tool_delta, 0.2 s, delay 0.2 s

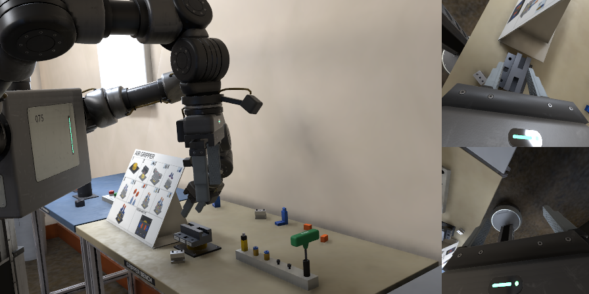R -31 168 756, 0 100 0, -15 0 -99, 110. L -113 373 1345, -46 77 44, 69 -1 73, 49. Base. Camera 500, -1 14 99, 100 7 0

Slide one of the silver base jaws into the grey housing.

R500499500 L461446499545483438494 B500500500
